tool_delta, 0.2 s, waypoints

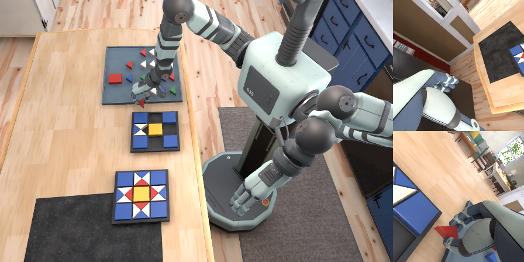R -161 963 799, 0 100 -1, -100 0 -5, 18, tips 13 22 104, 20 52 106, 5 53 105, -8 35 47. L 172 609 251, 1 100 0, 82 0 57, 81, tips 13 10 103, 18 -89 104, 3 -89 105, -11 -90 102. Base. Camera 1021, 7 82 56, 100 -8 0

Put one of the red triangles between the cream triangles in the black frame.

R560493500499500505485t501509498i499494498m500495498r499501500 L499502494501501500500 B500500500
